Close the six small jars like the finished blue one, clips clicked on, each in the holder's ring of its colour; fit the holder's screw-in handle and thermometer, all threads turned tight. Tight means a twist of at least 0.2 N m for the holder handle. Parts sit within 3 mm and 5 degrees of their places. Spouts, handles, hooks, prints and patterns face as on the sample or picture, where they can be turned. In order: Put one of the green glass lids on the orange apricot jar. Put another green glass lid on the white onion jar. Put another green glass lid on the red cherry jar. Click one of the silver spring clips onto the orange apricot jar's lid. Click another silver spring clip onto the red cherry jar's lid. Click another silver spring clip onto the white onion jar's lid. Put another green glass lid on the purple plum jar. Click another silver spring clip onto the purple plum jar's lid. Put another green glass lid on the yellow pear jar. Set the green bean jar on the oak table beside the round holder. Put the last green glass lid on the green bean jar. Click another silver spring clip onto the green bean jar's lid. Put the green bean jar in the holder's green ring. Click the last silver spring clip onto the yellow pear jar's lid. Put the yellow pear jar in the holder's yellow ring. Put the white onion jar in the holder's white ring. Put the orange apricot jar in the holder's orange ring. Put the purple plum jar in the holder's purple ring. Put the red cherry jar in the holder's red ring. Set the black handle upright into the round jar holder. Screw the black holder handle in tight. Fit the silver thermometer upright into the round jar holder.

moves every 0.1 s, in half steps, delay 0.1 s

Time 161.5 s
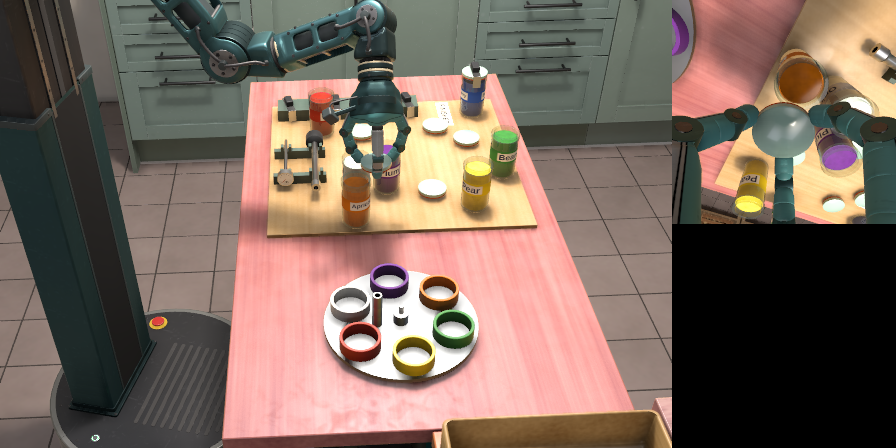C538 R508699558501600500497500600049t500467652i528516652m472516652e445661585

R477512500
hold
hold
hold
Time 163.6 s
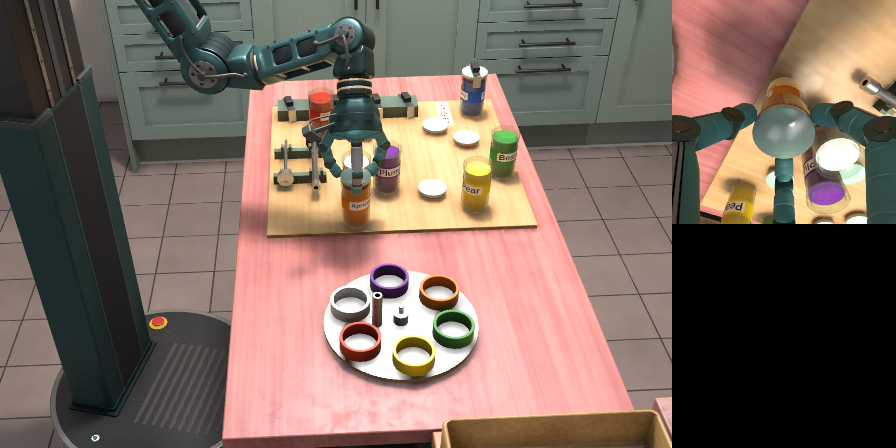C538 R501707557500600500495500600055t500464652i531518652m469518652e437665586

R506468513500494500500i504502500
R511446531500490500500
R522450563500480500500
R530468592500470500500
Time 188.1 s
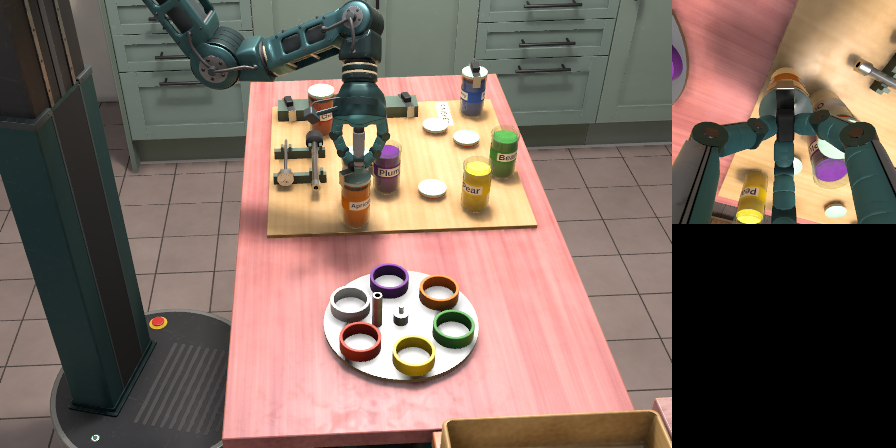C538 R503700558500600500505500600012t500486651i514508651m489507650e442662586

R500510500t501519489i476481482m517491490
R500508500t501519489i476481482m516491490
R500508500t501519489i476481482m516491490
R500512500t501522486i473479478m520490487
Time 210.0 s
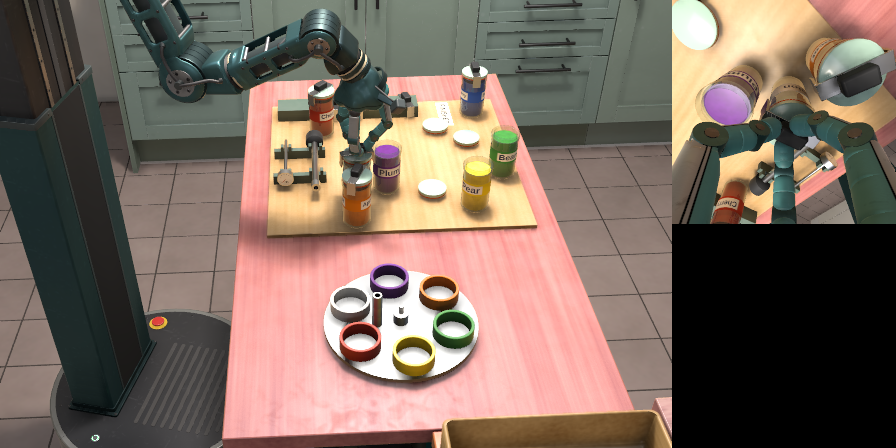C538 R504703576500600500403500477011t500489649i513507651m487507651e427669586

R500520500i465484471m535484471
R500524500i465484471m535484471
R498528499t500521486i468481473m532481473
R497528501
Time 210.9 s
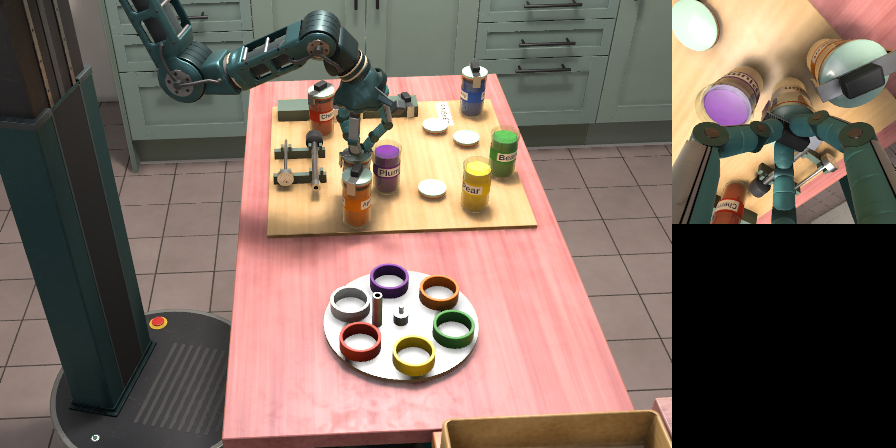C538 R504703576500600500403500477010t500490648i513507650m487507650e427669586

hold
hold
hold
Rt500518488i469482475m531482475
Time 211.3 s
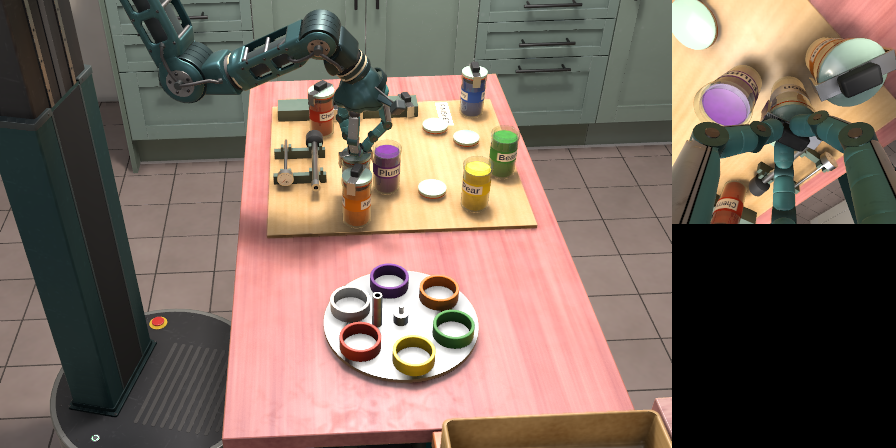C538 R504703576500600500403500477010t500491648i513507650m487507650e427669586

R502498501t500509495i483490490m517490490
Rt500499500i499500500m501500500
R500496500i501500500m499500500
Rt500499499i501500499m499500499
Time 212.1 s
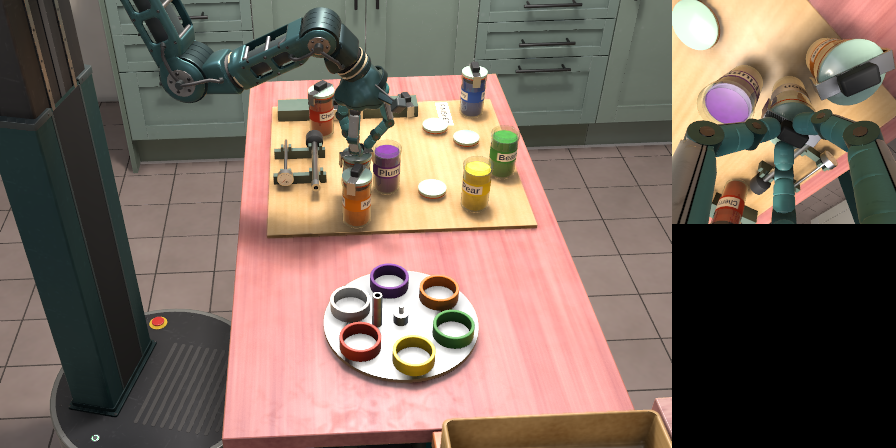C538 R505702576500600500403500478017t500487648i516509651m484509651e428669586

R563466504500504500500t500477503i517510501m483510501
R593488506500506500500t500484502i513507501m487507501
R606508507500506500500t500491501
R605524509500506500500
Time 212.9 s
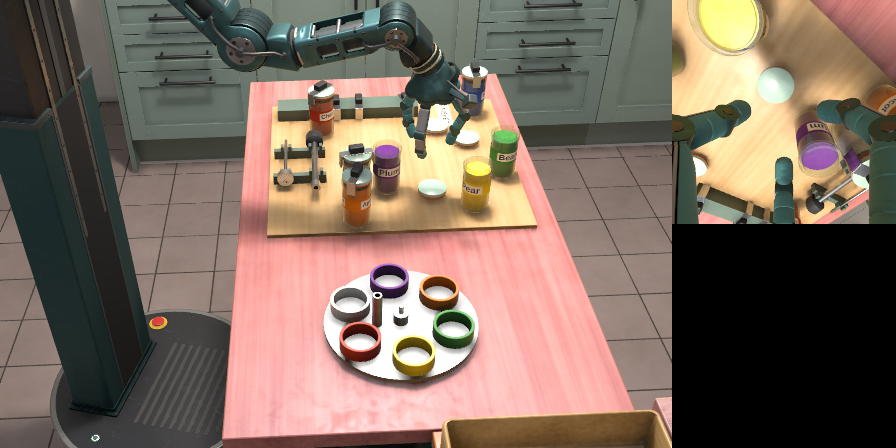C538 R538704579499600500401499484066t500459653i536521652m464521652e456652585

R501566498
R498544499
R499522502
R499506502
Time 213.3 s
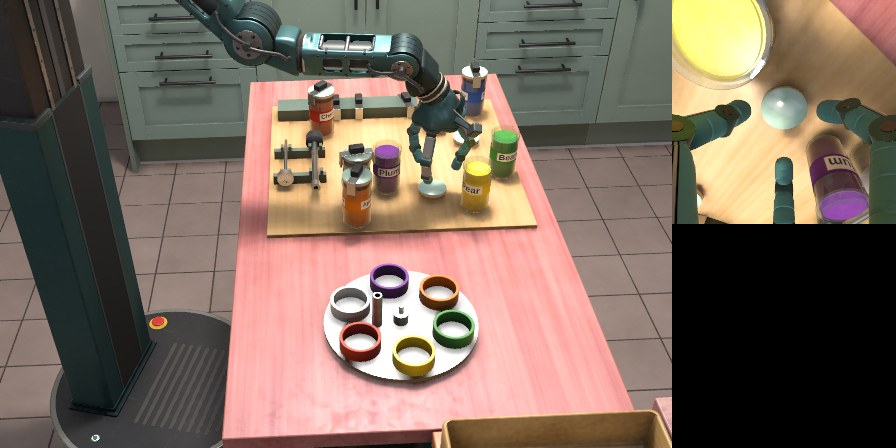C538 R539717579499600500401499485066t500459653i536521652m464521652e457650585

hold
hold
R498524499
R498544499
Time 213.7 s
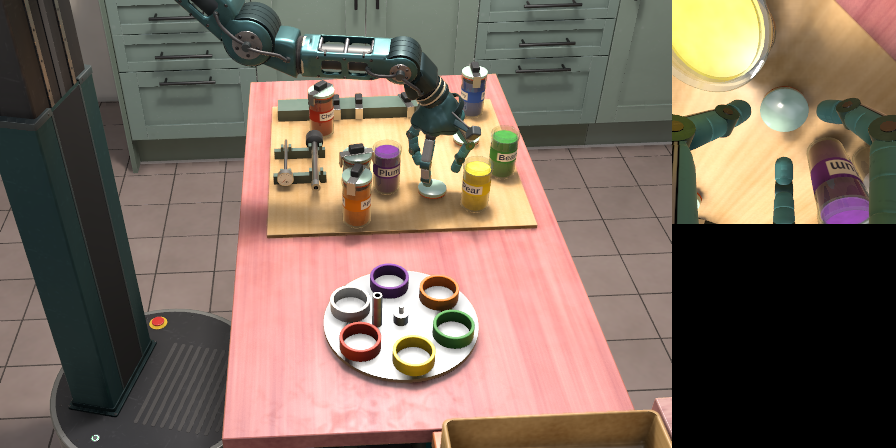C538 R539718579500600500401500485066t500459653i536521652m464521652e457651585

R498546499
R501536498
R500524500
R500516500
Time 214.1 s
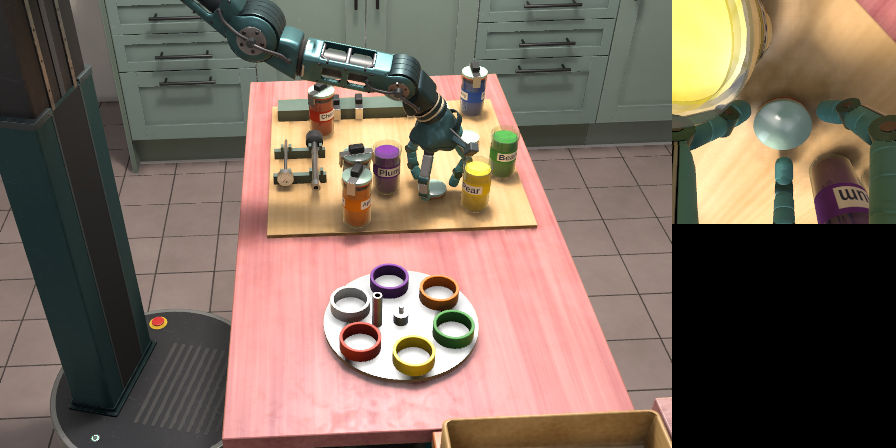C538 R539727579499600500401499485066t500459653i536521652m464521652e460648585

hold
hold
hold
Rt500506500i495497500m505497500
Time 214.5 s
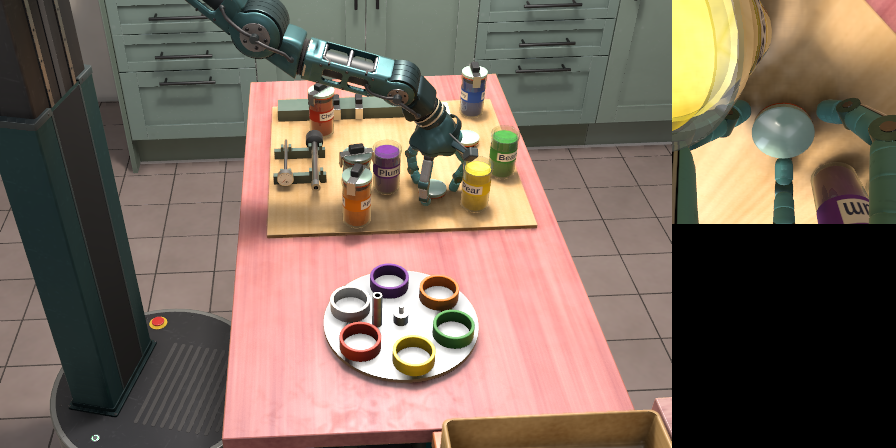C538 R539729579500600500401500485066t500459653i536521652m464521652e461647585

Rt500511500i491495500m509495500
Rt500504499i495497499m505497499
Rt500509498i489493497m512493497
Rt500512496i484491494m516491494
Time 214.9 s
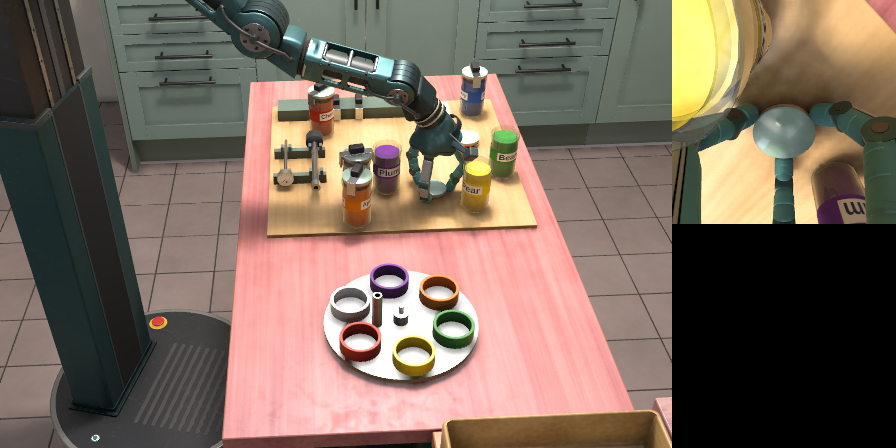C538 R539729579500600500401500485051t500466652i529517652m470517652e461647585

Rt500513496m516491494
R500490500
R500468500
R500442500
R500422500m515491494
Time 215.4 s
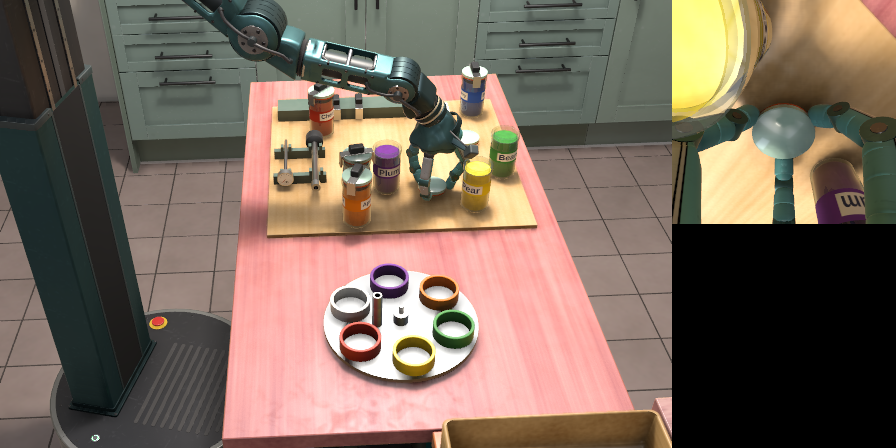C538 R539726579500600500401500485049t500467652i528516652m471517652e459649585

R497410501500498500500
R491408504
R472420506500494500500
R443442512502490501500
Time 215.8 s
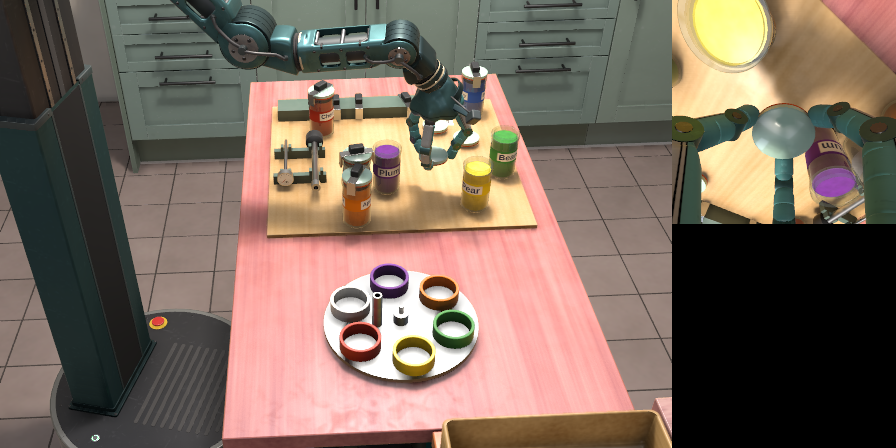C538 R538708580500600500401500484049t500467652i528516652m471517652e455653585

R422464515501486503500
R416480518499484502500
R431496516499488502500
R456510510502492501500
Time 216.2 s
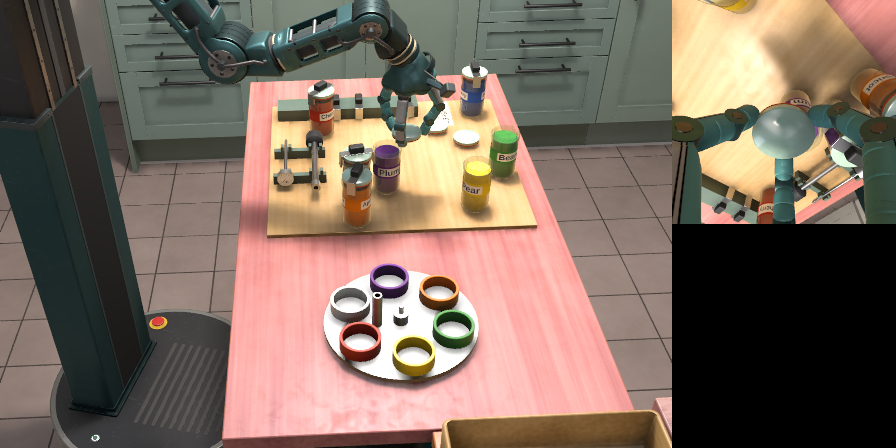C538 R523698582500600499403500475049t500467652i528516652m471517652e444661587

R481516504
R494510501
R500502500499500502500i486491494m515490494
R500500500m515490494
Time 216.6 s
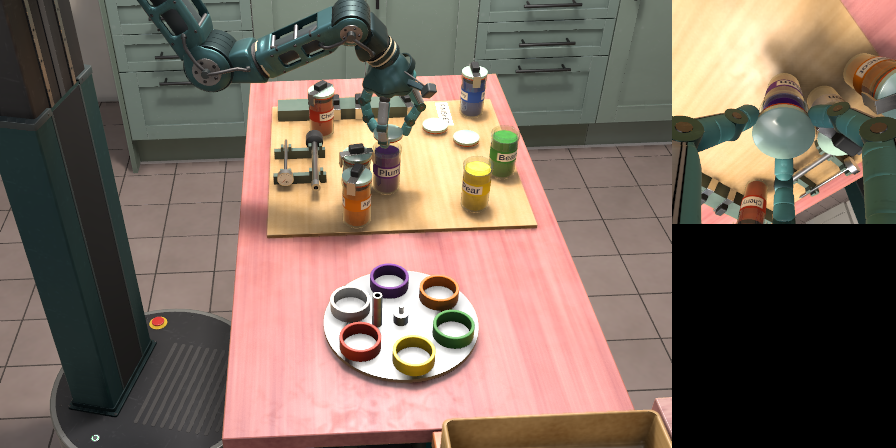C538 R517700584500600500404500472049t500467652i528516652m471517652e438664587

Rm515490494
R500508500i486491495m515490494
R500524500i487491495m515490494
R500530500i487491495m514490494
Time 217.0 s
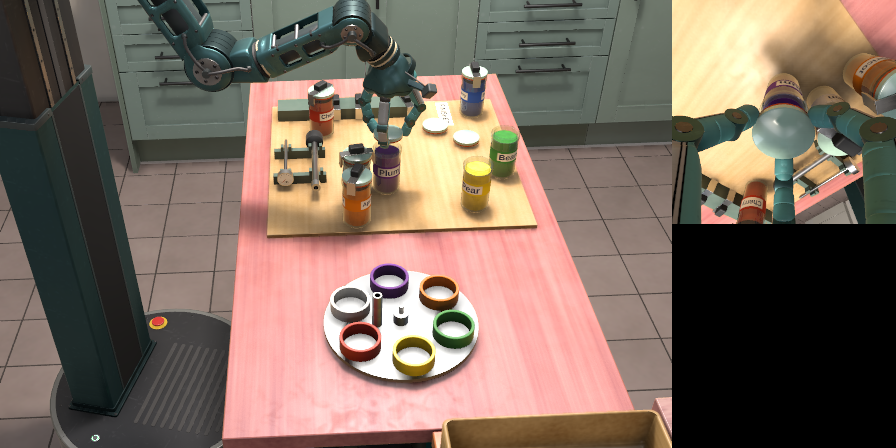C538 R517701584500600499404500472049t500467652i528516652m471517652e439664587

R500524500i487491495m514490494
R500516500i487491495m514489494
R500508500i487491495m514489495
R500504500i487491495m514489495
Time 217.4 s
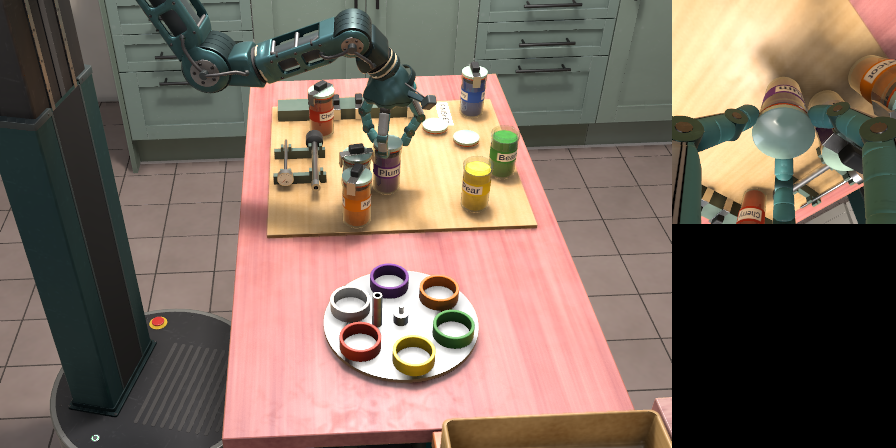C538 R517706584500600500404499472049t500467652i528516652m471517652e437665587

Ri487491495m514489494
Ri487491495m514489494
Ri487491495m514489494
Ri487491495m514489494
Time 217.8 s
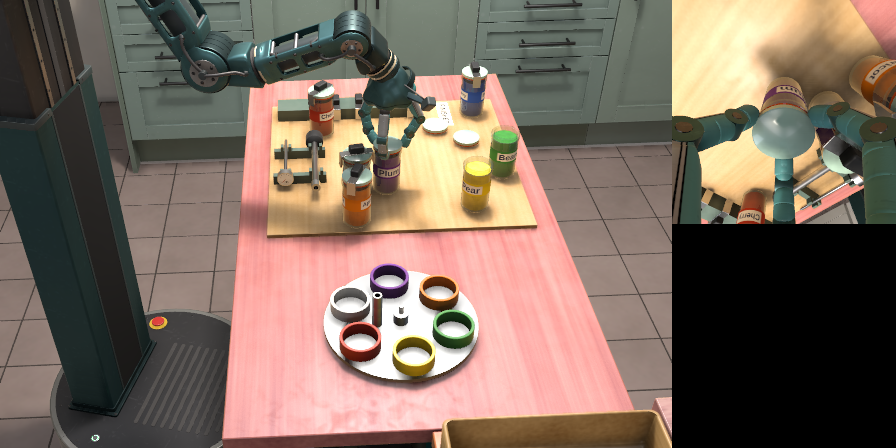C538 R517707584500600500404500472049t500467652i528516652m471517652e437665588

Rt500506498i493495498m507494498
R500502500t500501500i499500500m501500500
Rt500499500i501500500m499500500
Rt500498500i501501500m499501500
R500500500t500498500i501501500m499501500
R500498500t500497500i502501500m498501500
Rt500497500i503502500m497501500
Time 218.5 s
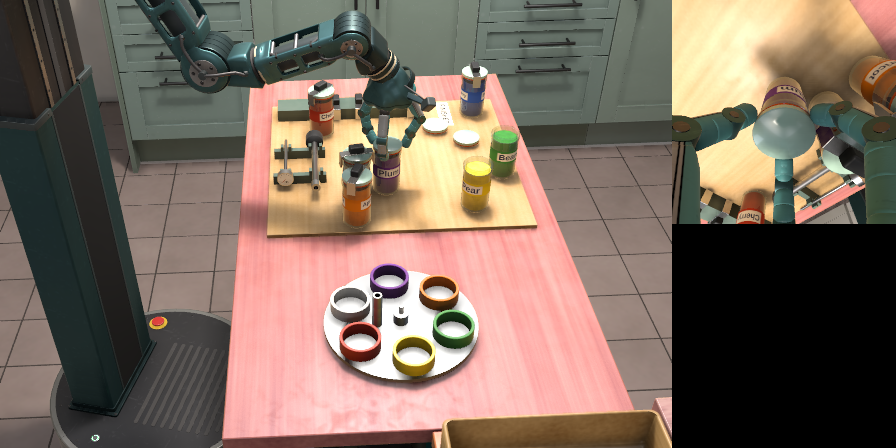C538 R517707584500600500404500472054t500464652i530517652m469518652e437665587

R500496500m498501500
R500488500
R500474500t500499500i501501500m499501500
R500472500
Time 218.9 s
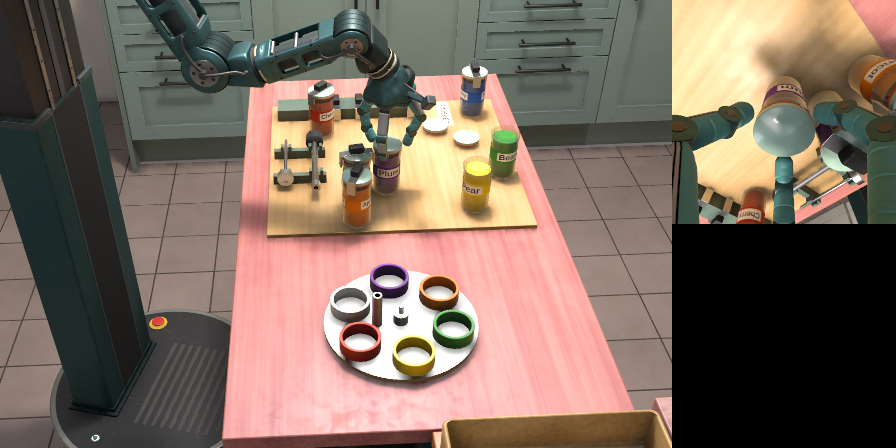C538 R517706584500600500404500472060t500462652i533519652m467519652e437665587

hold
hold
hold
R495482535500482500500t500505500i496497500m504497500
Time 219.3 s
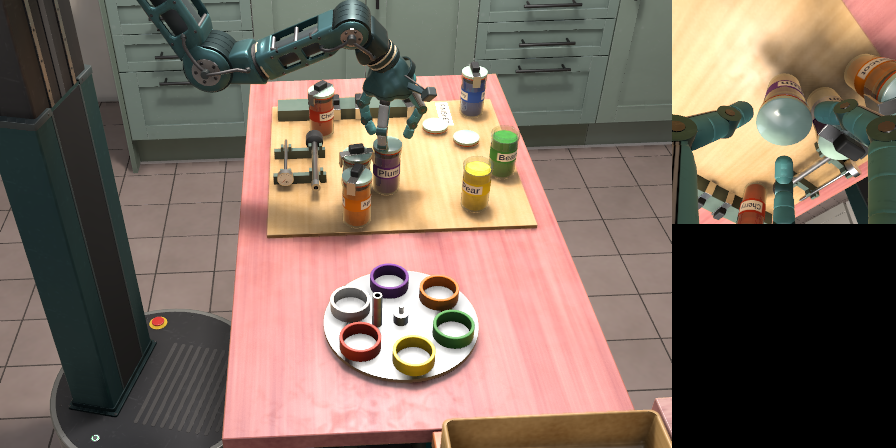C538 R517702584500600500404500472061t500461652i534519652m466520652e438664587

R489466571500464500500t500511500i491495500m509495500
R485474599500450500500t500511500i490494500m510494500
R483490614502444501500t500511500i490494500m510494500
R482502619502440501500t500502499i497498499m503498499
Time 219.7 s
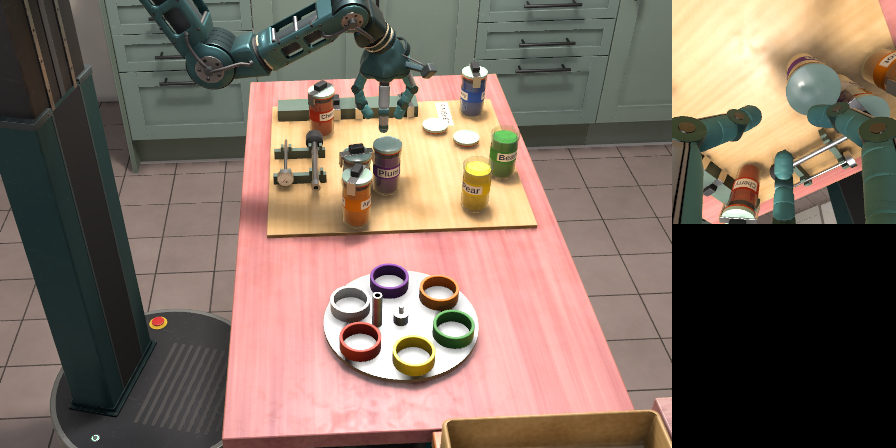C538 R515697597500600499413500450044t500470652i526515652m473515652e439664591

R481508618502440501500t500507498i492495497m508495497
R481512618502440501500t500502500i498499500m503499500
R481516618502440501500t500503500i496498499m504498499
R483522617503442499500t500498502i502501502m498501502
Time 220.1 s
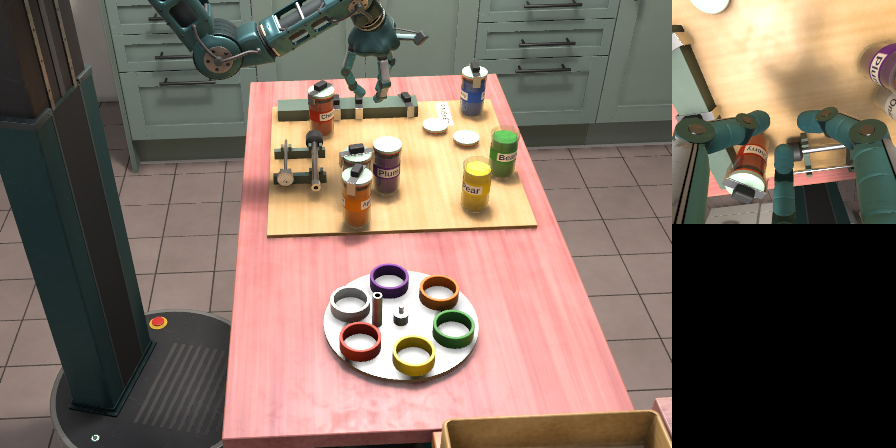C538 R511699623500600499444499417027t500478651i519511651m481511651e440664599

R483528614503444499500t500501500i498499500m502499500
R483534610502446501500t500507498i492495497m508495497
R484540601500450500500t500501500i500500501m500500501
R490538569501464498500t500498501
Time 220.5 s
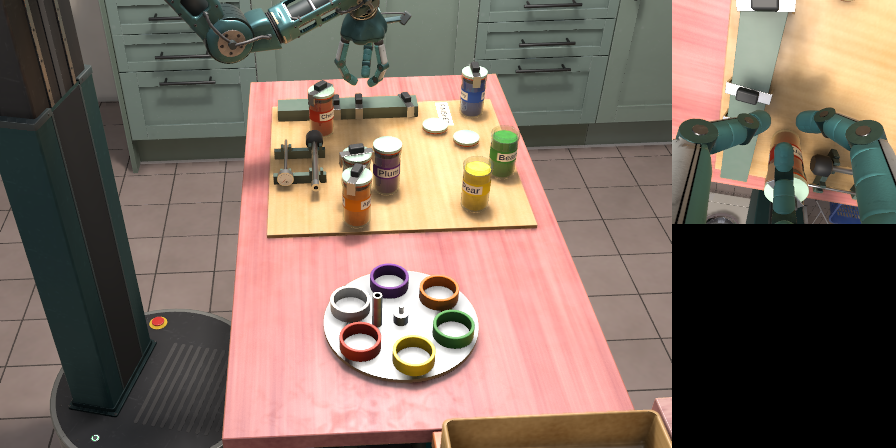C538 R507705648500600499484499401023t500479651i517510651m483510651e443660609

R494532536503480499500i505503502m495503502
R497518512
hold
hold
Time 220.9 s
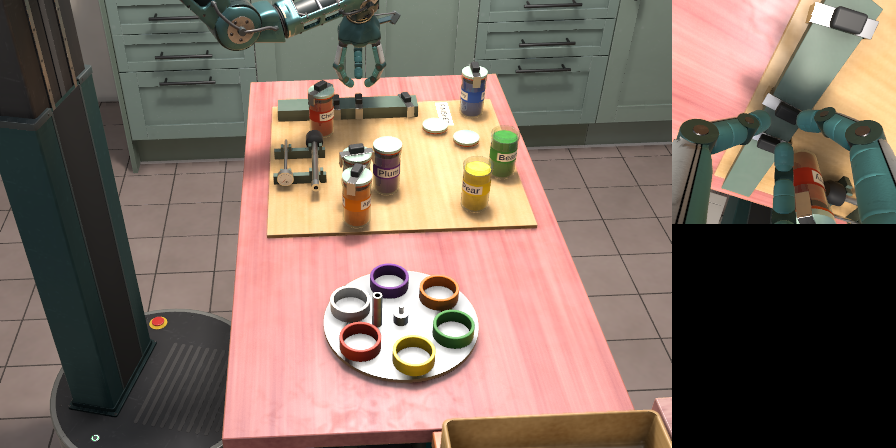C538 R505712658500600500503500400028t500478652i519511652m481511652e445657614

hold
hold
R500528500
R499554497
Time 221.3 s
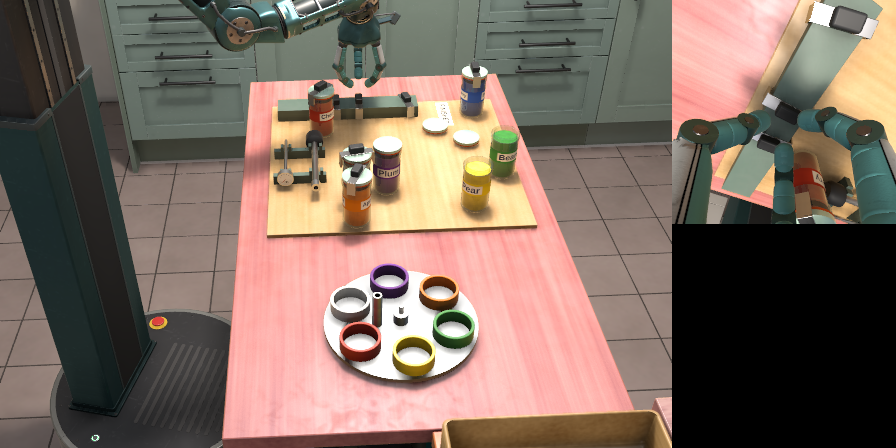C538 R505712658500600500502500400029t500478652i520511652m480511652e445658613

R499550497
R499530497
R500514500
hold
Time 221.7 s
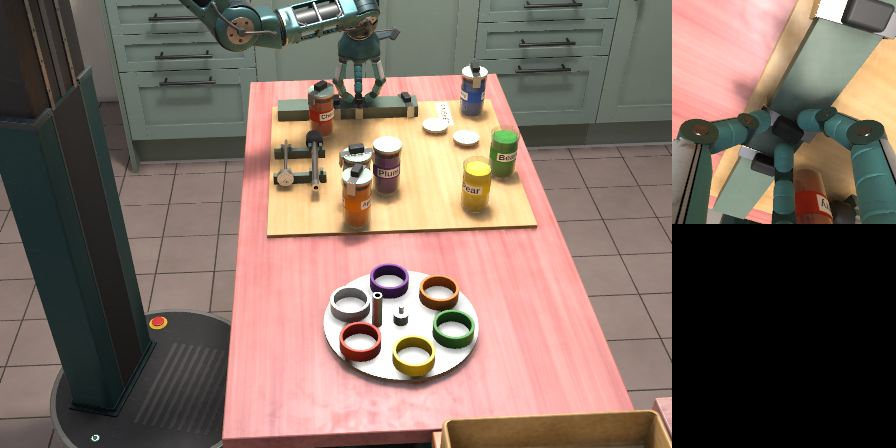C538 R505721658500600500502500400029t500478652i520511652m480511652e445658613

hold
hold
Rt500502500i498499500m502499500
Rt500504500i496498500m504498500
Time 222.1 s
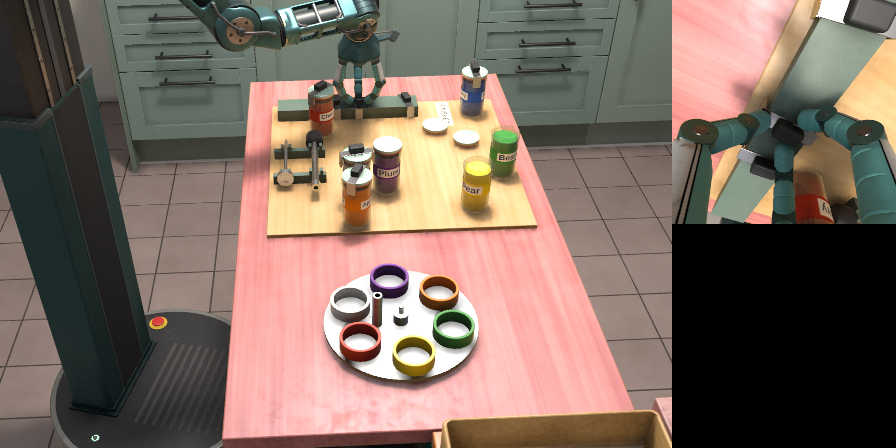C538 R505722658500600500502500400029t500478652i520511652m480511652e445657613

Rt500505500i496498500m504498500
Rt500504500i496497500m504497500
Rt500502499i496498498m504498498
Rt500512494i484491491m516491491
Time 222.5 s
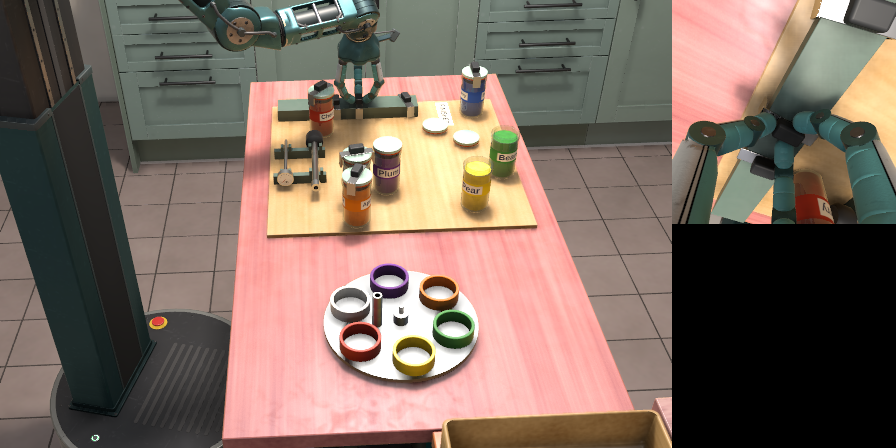C538 R505722658500600500502500400019t500483652i516509653m484509653e445658613

Rt500523487i472484479m528484479
R500500500t500528482i466480471m535480471
R500494500t500525484
R499462497t500522485i466481472
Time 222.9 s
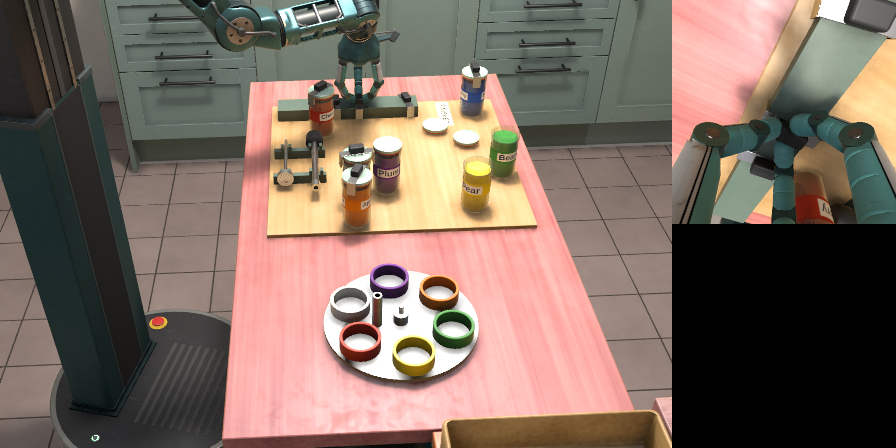C538 R505722658500600500502500400011t500489649i513508650m487508651e445658613

R503430488500506500500
R509422456500524500500
R514432421499542502500t500521486i466481472m534481472
R517444402499552502500
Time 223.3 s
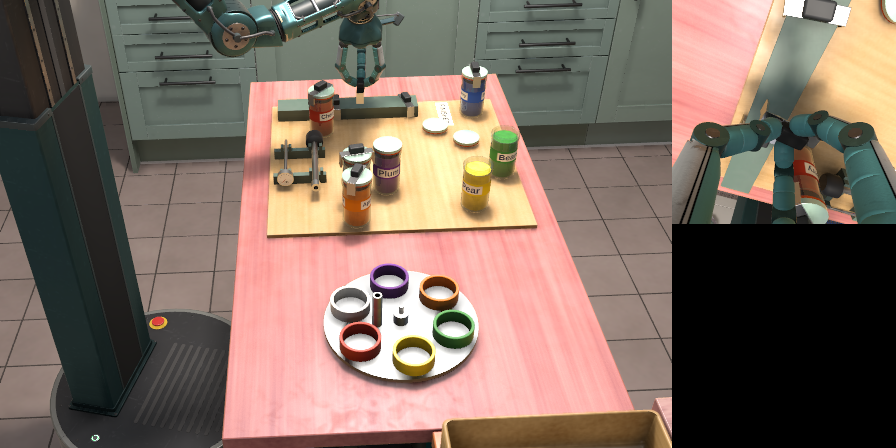C538 R506708652500600500490500401010t500489649i513507650m487507651e444659611

R519452394500558500500
R519460391500558500500
R519464391497558501500
R520468392497560501500i466482472m534482472
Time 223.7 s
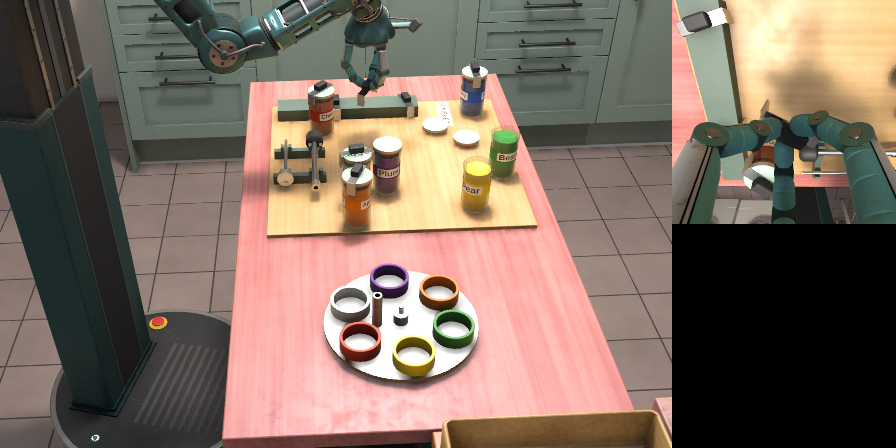C538 R510698628500600501449501414010t500489649i513507650m487507651e441663602

R520472392499560502500i466482472m534482472
R519476391500560500500i466482472m534482472
R520480390498560499500i466482472m535482472
R520490390497558501500i465482472m535482472
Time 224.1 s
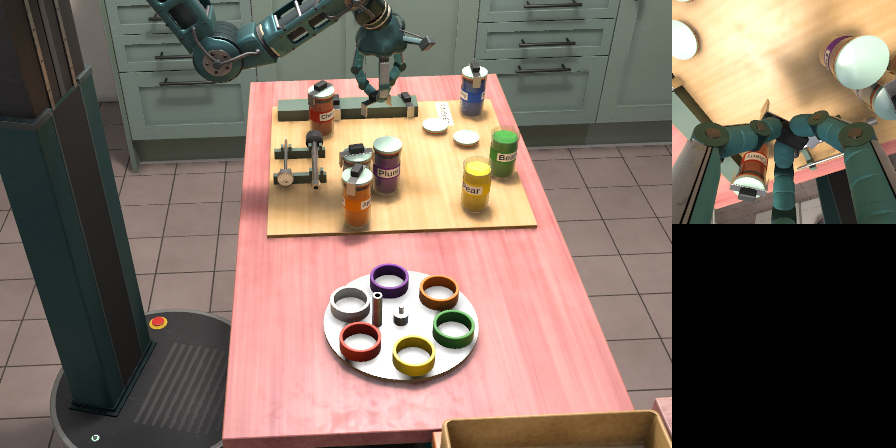C538 R515692604500600501416501446010t500489649i513507650m487507651e441663594

R519498398497554501500i465482472m535482472
R512510428498540499500i465482472m535482472
R508518460498524499500i465482471m535483471
R503514483i465483471m535483471
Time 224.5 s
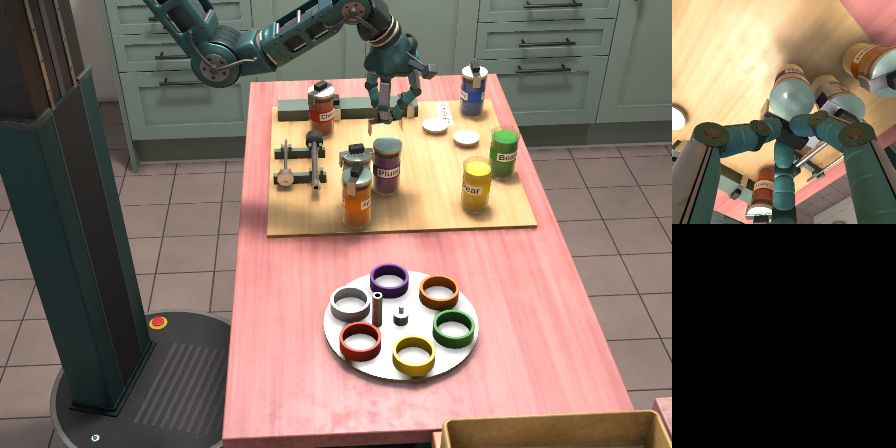C538 R518692585500600501402500478010t500489649i513507651m487507651e442663588

Ri465483471m535483471
Ri465483471m535483471
Rt500521487i465483471m535483471
R500502500i465483471m535483471
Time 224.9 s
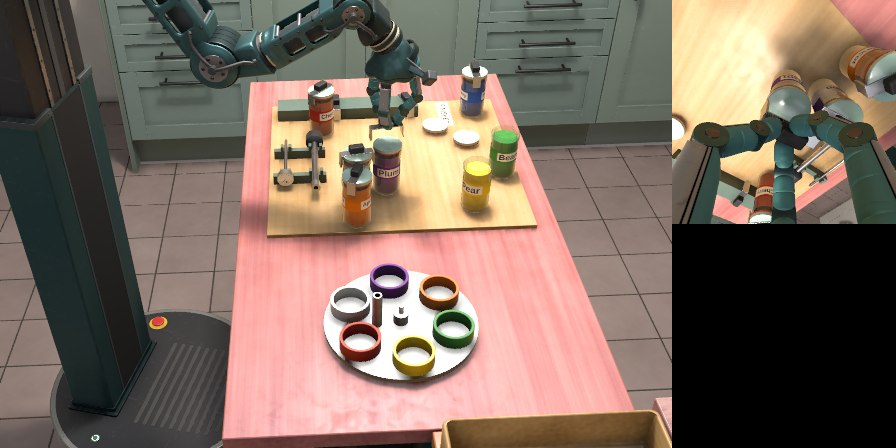C538 R518694584500600500402500480010t500489649i513507650m487507651e441663588

R503508502i465483471m535483471
R506516501i465483471m535483471
R504530500i465483471m536483471
R500538500i464483471m536483471
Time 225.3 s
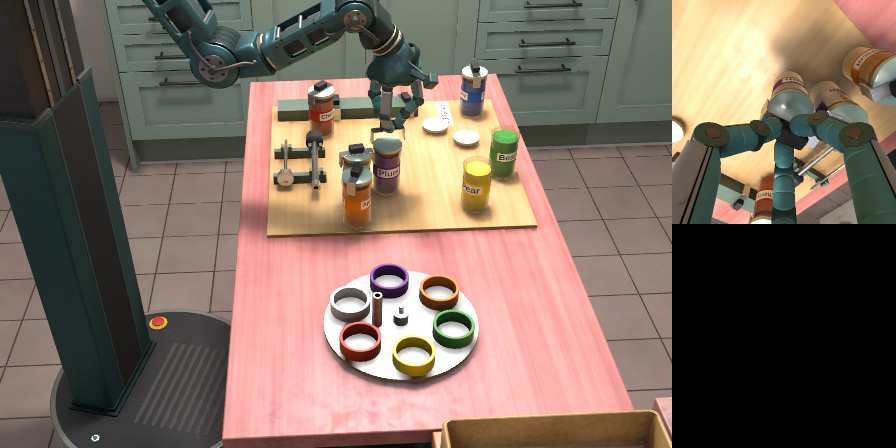C538 R519696584500600500402500480010t500489649i513507650m487507651e441663588

R500532500t500520487i464483471m536484471
R500522500i464483471m536484471
R500516500i464484471m536484471
R500514500i464484470m536484470
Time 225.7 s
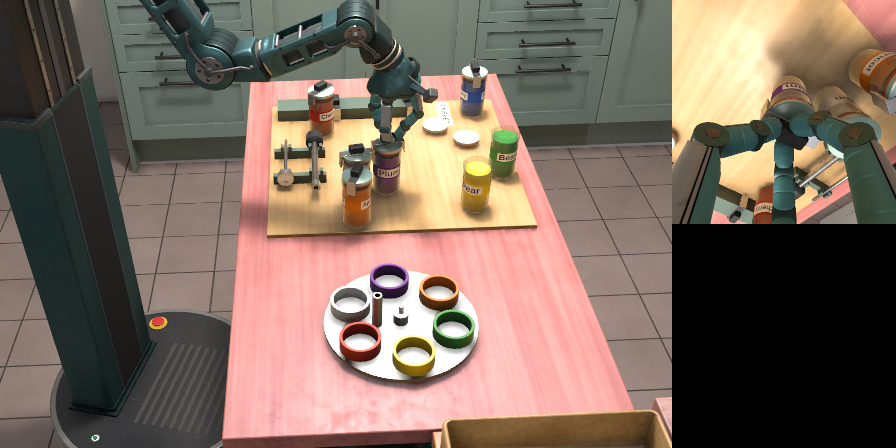C538 R519703584500600500402500480010t500489649i513507651m487507651e439664588

R500514500i464484471m536484471
R500520500500500500500i464484471m536484471
R500524500500500500500t500519488i464484471m536484471
R500528500i464484470m536484470
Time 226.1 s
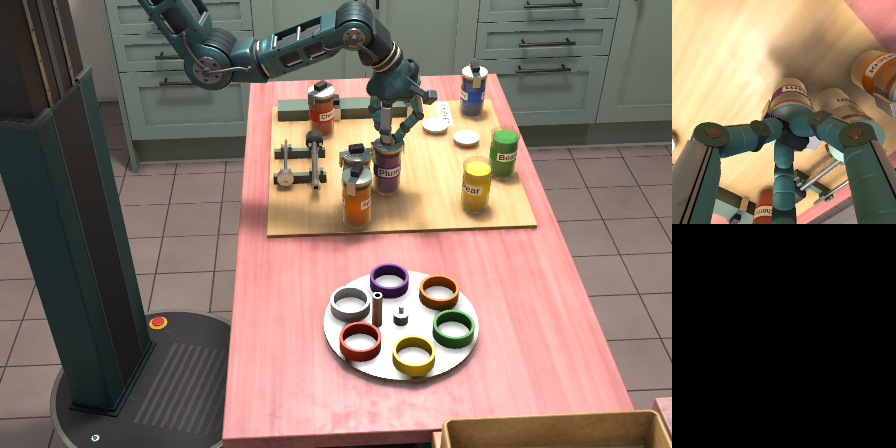C538 R519703584501600500402501480010t500490649i513507650m487507650e439664588

R497528501t500521486i467481473m533481473
R497526501
R497512501
R497500501
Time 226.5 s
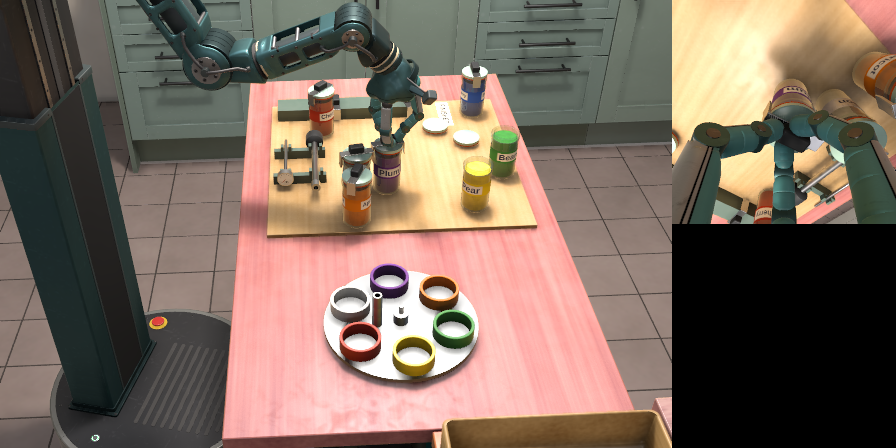C538 R520703584502600500402502480009t500491648i513507650m487507650e439664588

R498498499
hold
R497498501
hold
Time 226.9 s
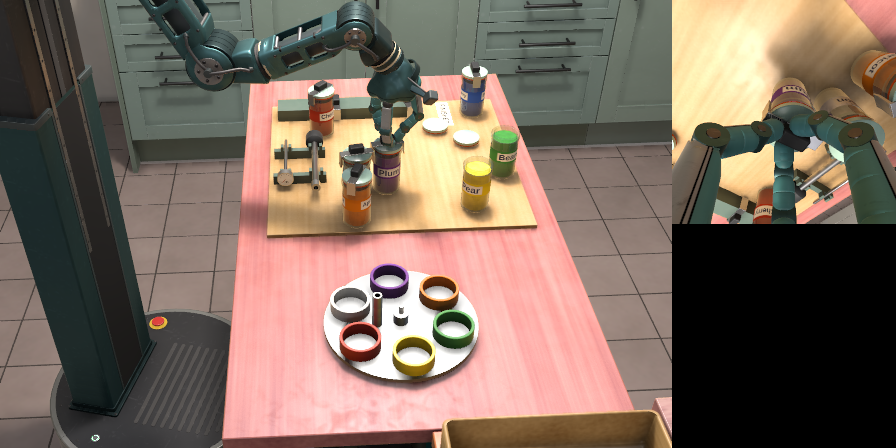C538 R519703584500600500402500480009t500491648i513507650m487507650e439664588

hold
Rt500514492i477487484m523487484
R500496500t500503498i494496497m506496497
Rt500499500i501500500m499500500
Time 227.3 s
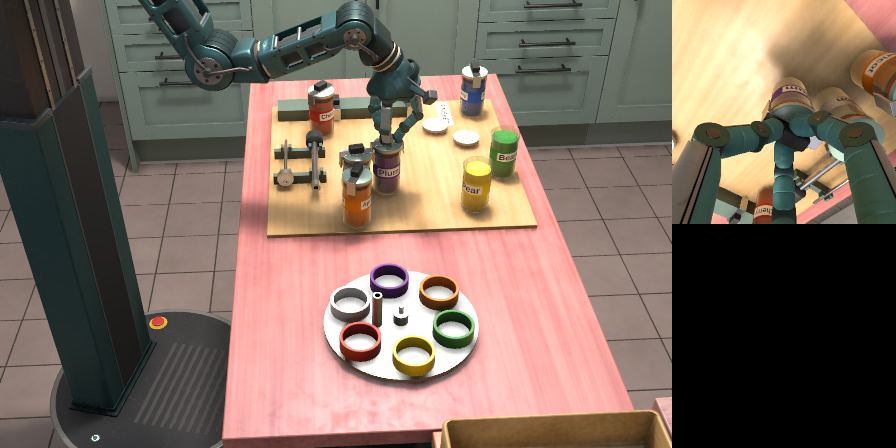C538 R519703585501600500402500480010t500490649i513508651m487508651e439664588

R500496500t500499500
R500496500t500499500i501500500m499500500
R500492500t500498499i501501499m499501499
R502474504t500491501i506503500m494503500
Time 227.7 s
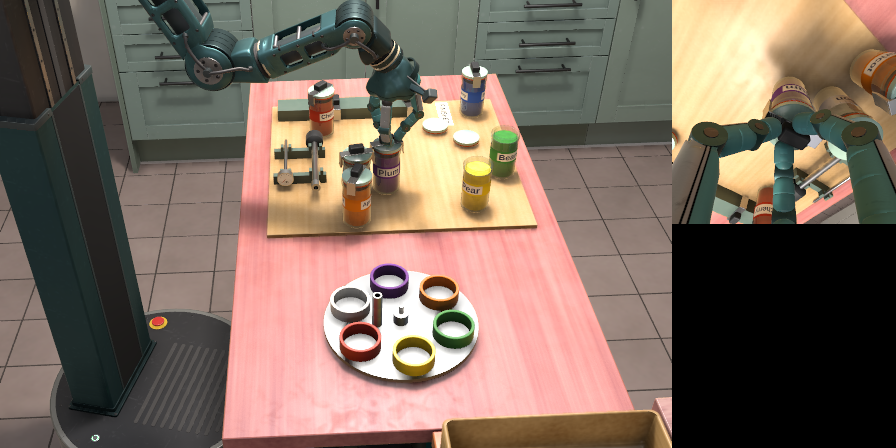C538 R519702585501600500402501480015t500488649i516509651m484509651e439664588

R505458510500498500500t500482503i513507501m487507501
R514450530500494500500t500478503i516510501m484509501
R524452548499490502500t500480502i515509501m485509501
R532456562499488502500
